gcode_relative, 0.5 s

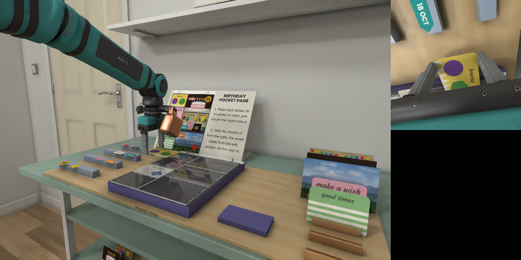R 748 -103 63, 1 3 -100, 96 -27 0, 76. Camera -8 -464 288, 95 26 -19, 26 -97 0

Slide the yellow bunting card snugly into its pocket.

G91 G1 X19.1 Y7.6 Z-5.9 A0.8 B-0.5 C0.1 S72.9
